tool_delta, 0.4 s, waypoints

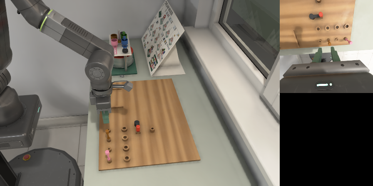R -121 634 590, 0 100 1, 12 1 -99, 30. Base. Camera 773, 0 66 75, 100 0 0

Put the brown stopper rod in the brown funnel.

R497516516499500500500 B500500500
